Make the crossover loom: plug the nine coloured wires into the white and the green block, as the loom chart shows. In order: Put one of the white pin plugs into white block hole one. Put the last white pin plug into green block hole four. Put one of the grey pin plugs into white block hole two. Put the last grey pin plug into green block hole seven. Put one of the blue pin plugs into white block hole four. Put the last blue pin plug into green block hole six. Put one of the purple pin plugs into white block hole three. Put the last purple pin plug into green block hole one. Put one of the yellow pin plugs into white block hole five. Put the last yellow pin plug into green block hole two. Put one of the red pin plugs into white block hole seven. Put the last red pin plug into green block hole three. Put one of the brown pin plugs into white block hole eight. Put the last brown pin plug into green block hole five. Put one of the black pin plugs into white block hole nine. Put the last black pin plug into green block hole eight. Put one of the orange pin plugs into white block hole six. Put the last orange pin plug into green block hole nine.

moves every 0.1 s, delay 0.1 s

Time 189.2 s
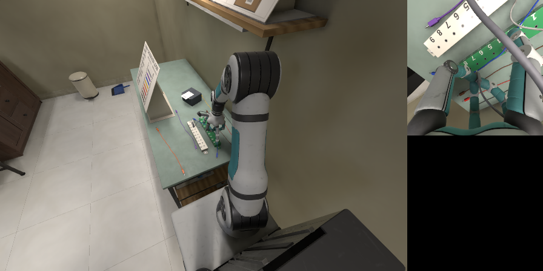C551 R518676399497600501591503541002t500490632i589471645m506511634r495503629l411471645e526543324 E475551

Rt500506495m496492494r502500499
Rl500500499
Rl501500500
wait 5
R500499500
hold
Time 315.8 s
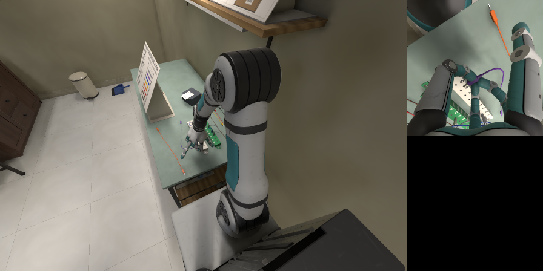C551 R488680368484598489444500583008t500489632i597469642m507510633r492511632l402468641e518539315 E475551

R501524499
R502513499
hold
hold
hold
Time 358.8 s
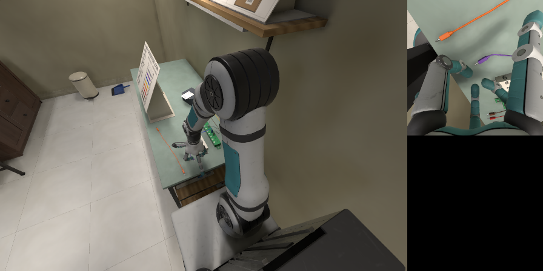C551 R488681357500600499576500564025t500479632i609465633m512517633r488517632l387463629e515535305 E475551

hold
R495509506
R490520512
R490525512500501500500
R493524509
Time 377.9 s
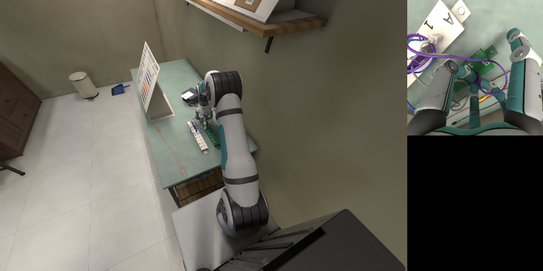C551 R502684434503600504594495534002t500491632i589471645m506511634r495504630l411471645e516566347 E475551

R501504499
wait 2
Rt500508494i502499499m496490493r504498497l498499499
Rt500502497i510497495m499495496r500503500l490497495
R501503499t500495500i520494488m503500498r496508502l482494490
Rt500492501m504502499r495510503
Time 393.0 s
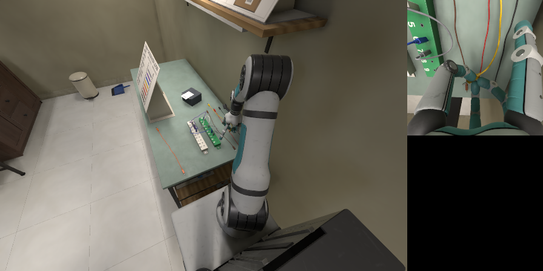C551 R543678402500600500582500443007t500490633i598468641m507510633r493510633l406470642e535546328 E475551

R488503484504531496500
R488503487505520495500
R488503491505510494500
R486507492505505493500
R485512492505503493500
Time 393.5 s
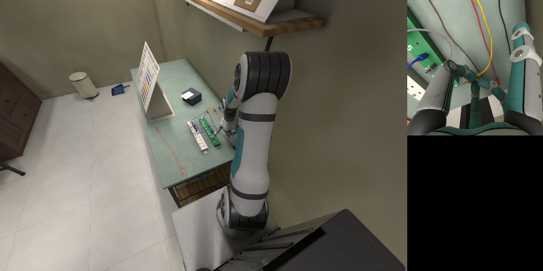C551 R537680396511599508558500418007t500490633i597468641m507510633r493510633l406470642e530543323 E475551

R491515495504502495500t500503498m498498498l499499500
R497515498i501500499l497499499
R500510499i502499498l496499498
Rl497499498
hold
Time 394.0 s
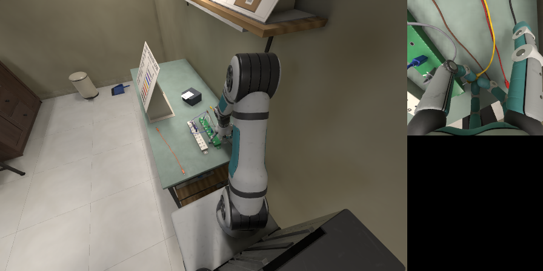C551 R534687395516598511556500417007t500490633i599468640m507510633r493510633l403468641e527544326 E475551

hold
R503504496496499505500
R505508494493498510500t500502498i501500500l498499499
R505508494493498511500
R503507495494498509500t500502499i501500499r501497498l498499499
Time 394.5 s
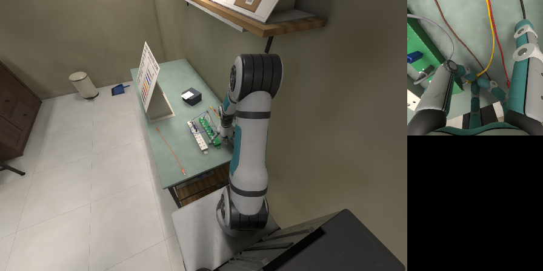C551 R535689393504600503558500419007t500489633i600467639m507510633r493510633l400467639e531546329 E475551

R502507497
R501507499499500502500
R500507499
R500506499500500500500m499499499
R500503499t500501500r500499500
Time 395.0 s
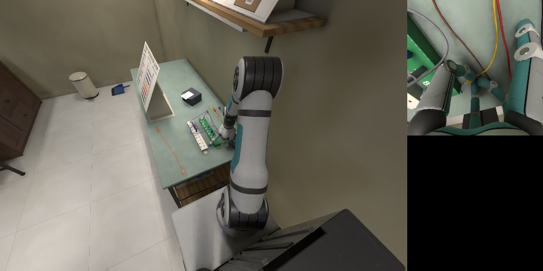C551 R535693392500600500559500419007t500489633i601467638m507510632r493510633l399467639e533549332 E475551

Rt500499500m500500501r500501500
Rm501501501
Rt500499500r499501500
Rt500498500i499500501m501502500r499502500
Rt500496500m503503500r498503500
Rt500495500m503504500
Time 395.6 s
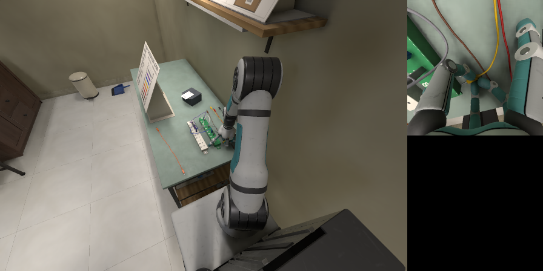C551 R535694392500600500559500419011t500487633i601467638m508511633r492512633l399467638e533549332 E475551

Rt500497500m502502500
Rt500499500
Ri498500501
R501502499m499500500
R501504499t500503499i511496491m498498499r502498499l489497491
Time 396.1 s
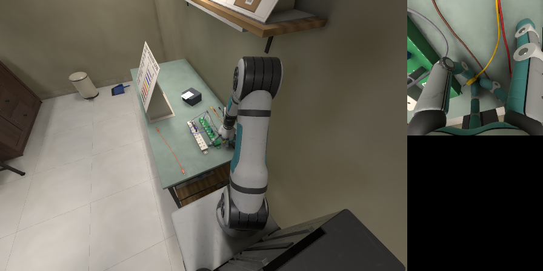C551 R535694392500600500559500419017t500483633i601467638m510514633r490514633l399467638e533549332 E475551

R500504499t500506499i512496491m497496499r503495499l489497491
Rm497496500
Rm497496500r501498500
Rt500499500m497496500r499501500
Rm497496500
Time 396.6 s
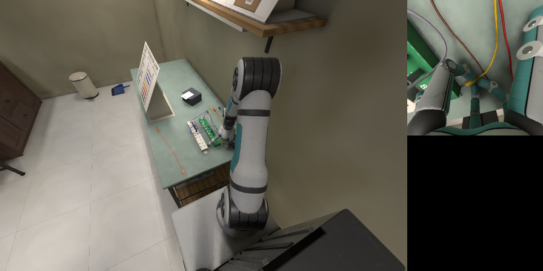C551 R535695392500600500559500419008t500488633i613463629m507509633r492511633l388464629e533550333 E475551

Rt500501499m500499499r501499499
Rt500504498i498501502m499499498r502497498l504501503
Ri495502505l506502505
Ri494502505l506502505
Ri494502505l505502504
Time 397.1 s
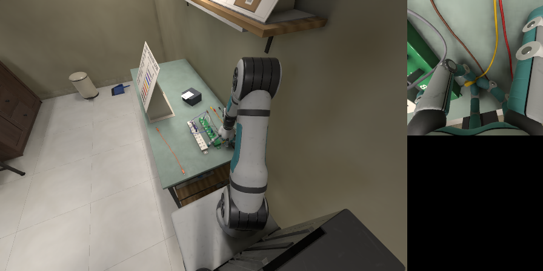C551 R535695392500600500559500419007t500489632i610464632m506508632r492510632l392465633e533550333 E475551

Ri495502504l505502504
Ri494502505l506502504
R501499498
R502495499
R502490500501500499500
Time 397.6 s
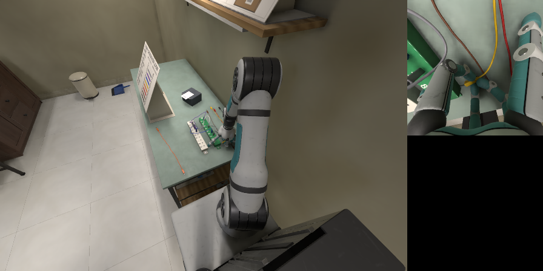C551 R535694392500600500559500419007t500489632i605466636m506509632r492510632l396467636e533549332 E475551

R501486503504501494500
R499486505506502490500t500502499i500500499m499499499r502498499l502500502
R497488505507502490500i501500499l501500501
R497491505506502492500i500500499l501500501
R498495502503501495500i498501501
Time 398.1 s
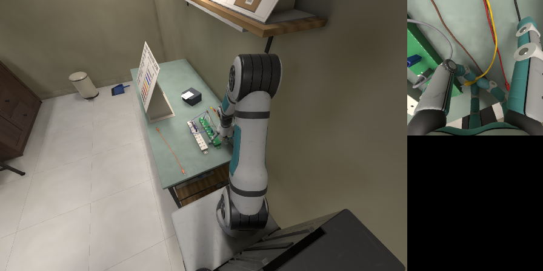C551 R535688395514599510556500417007t500489632i603467637m506509632r492510633l399467638e528545327 E475551

hold
hold
R501499500
hold
hold
R499503496
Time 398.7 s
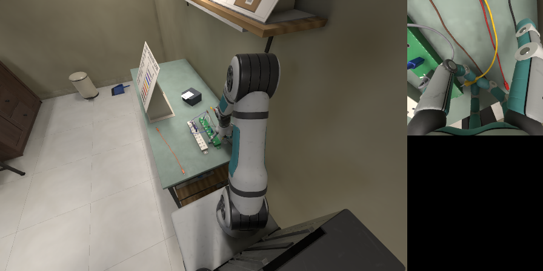C551 R535687396516598510556500417007t500489632i601467638m506509632r492510633l399467638e528545327 E475551

R498506494
R497504494
R496501495i501499500r501498499l499500500
R496500496499500501500t500501499i501499499l498500499
R496498496498500503500i502499499m499499499l498500499
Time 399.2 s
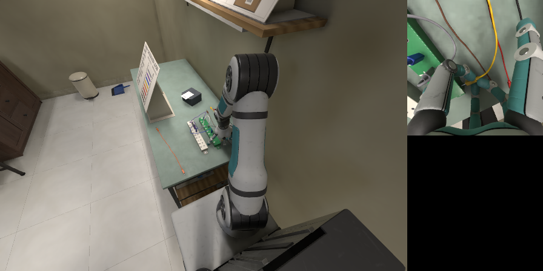C551 R533689394515598510556500417007t500489632i602467638m507509632r493511633l398467638e527545327 E475551

R497495496496500506500l498500499
R497493497494500509500i502500499l498500499
R497493497493500510500r501499499l499500499
R496494497493500510500i501500499l498499498
R495494496493500511500m499500499l495499496
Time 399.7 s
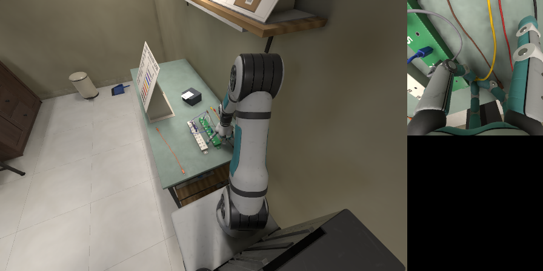C551 R531686392499600499556499417007t500488632i604466637m507509632r493510632l398467638e530545327 E475551

R495495496493500511500l497499498
R495496496493500511500m499499499
R494497496494500510500
R495498496494500509500
R495499496494500508500
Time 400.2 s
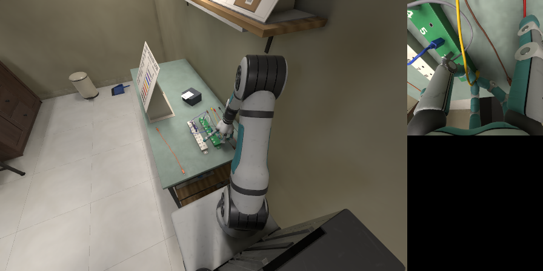C551 R527685389480597486557500418006t500489632i605466636m507509632r493510632l395466636e534548331 E475551

R497499497497501505500
hold
R500499499500500501500
hold
R501500499
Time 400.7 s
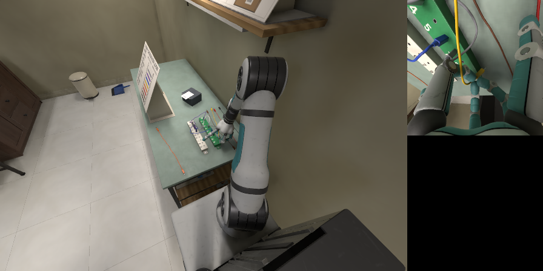C551 R526685389475595484556500417006t500489632i605466636m507508632r493510632l395466636e535549332 E475551

R501499499500500499500r501499499
R505496499502500496500t500501500i499500501l501500501
R509492500505500493500i498500501l502501501
R511491500506500492500i497501502l501500501
R512491501505499493500t500502501i509497493m498499501r502498501l492497493
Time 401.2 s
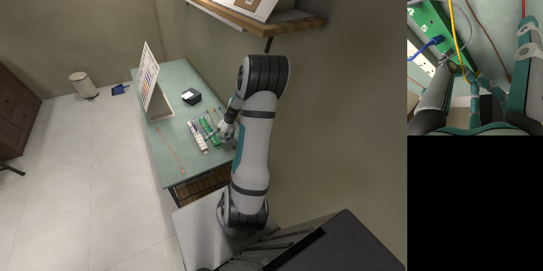C551 R529682389484598489556500417005t500490632i603466637m507508632r493509632l396466637e534546328 E475551

R513493502504499494500t500504501m497497501r503497501
R515496503504499494500r503496500
R516497503503499495500t500505500m495495502r505495501
R516497504503499496500t500505500m495495501r505494501
R515497504503499496500t500506500m494494499r506494499
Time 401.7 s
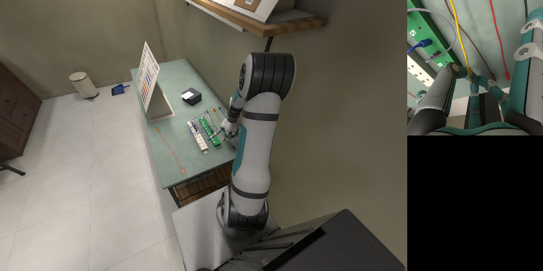C551 R538680392494600496558500418000t500494635i611464631m506505637r494506637l389463630e535544325 E475551

R515497503503499496500t500503497m496497497r504497497
R515498503503499496500t500506494i500501500m494495495r506495495l500501500
R512498502502499496500i497501502l503501503
R507498501i496501503r506495495l504502504
Ri497501502l504501503
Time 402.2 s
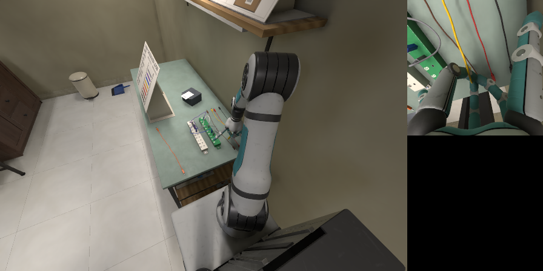C551 R545679393500600500559500419000t500494635i606466636m506504637r494505637l391465633e536543324 E475551

Ri499500500l503501503
hold
Ri503499498l503501502
hold
R499500499l503501502
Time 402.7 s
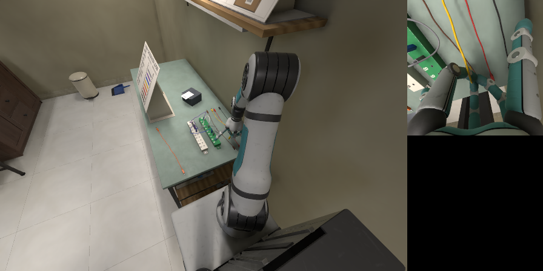C551 R545679393500600500559500419000t500494635i603467638m506504637r494505637l397467637e536543324 E475551

R493500496l504501502
R487500492501501500500l504501502
R485500491501502500500l504501502
R485500490
R485501491500501500500
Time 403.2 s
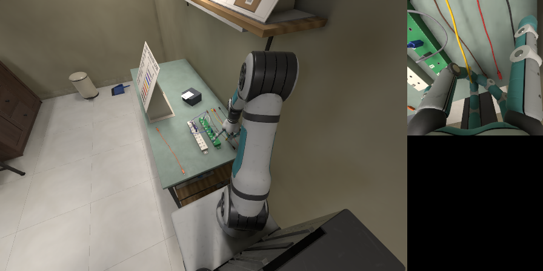C551 R538680390500600500557500418000t500494635i604466637m506504637r494505637l402468640e533542322 E475551

R486503491
R489505494500501501500
R494506497
R500507499499501501500
R505506502499500502500
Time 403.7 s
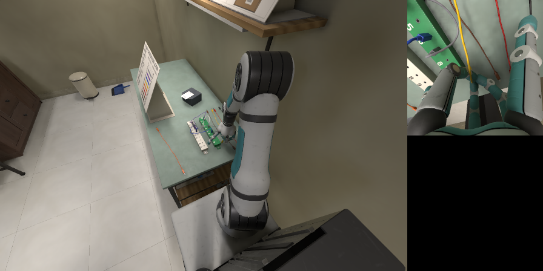C551 R533683388499600500556500417000t500494635i604466637m506504637r494505637l402468640e532542323 E475551

R508505504499500502500
R510503505499500503500
R510503505498500503500
R510504505498500502500
R509504505499500502500
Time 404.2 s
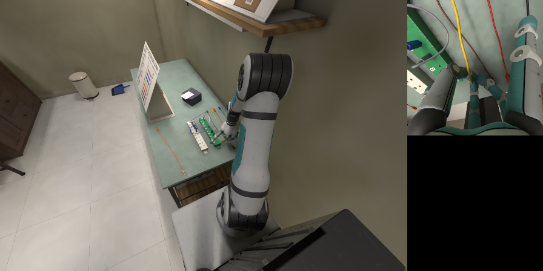C551 R538686391495600496556500417000t500494635i605466637m506504637r494505637l402468640e535546328 E475551

R507504505499500502500
R507504504499500502500
R507504503499500502500
R504502502t500498498i502499498m498502497r502501497l496499498
Rt500486499i504499496m506513498r492515501l491497494
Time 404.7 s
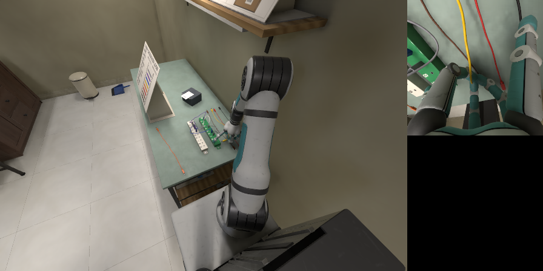C551 R541688393491599494556500417000t500493635i605466636m506504637r494505637l401468640e537548331 E475551

R500499499500500500500t500480499m508516496r489519497l489496492
Rt500479500m510517498r490516498l490497492
Rm508512499r493510497l493498494
Rt500495499i505498496
Rt500499499
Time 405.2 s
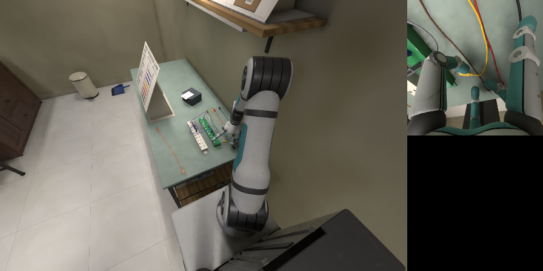C551 R541688393491599494556500417044t500469633i605466636m517524633r482524633l388464630e537548331 E475551

hold
R496497500500500499500i504499496
R491495501501500498500i504499496m499498500r501498500
R490494500502500498500t500503500i504499496m497495500r503496500
R490493499502500498500r503496500
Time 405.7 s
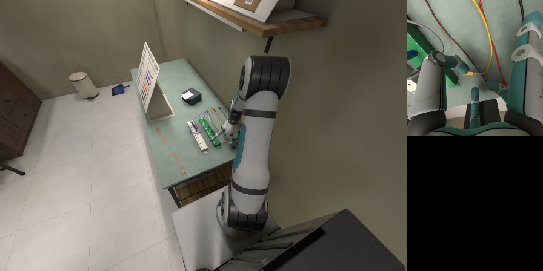C551 R538687393493600496556500417042t500470633i608465633m517523633r483524633l388464629e536547330 E475551

R489490496502500497500r503496500
R487487493502500497500t500504500
R488487492502500497500t500503499i503499497m499498499r501499499l500500501
R490489493502500497500t500504498i501500499m498497498r501498498l504501504
R495493495t500500499i504499496m499499500r500499500l500499500
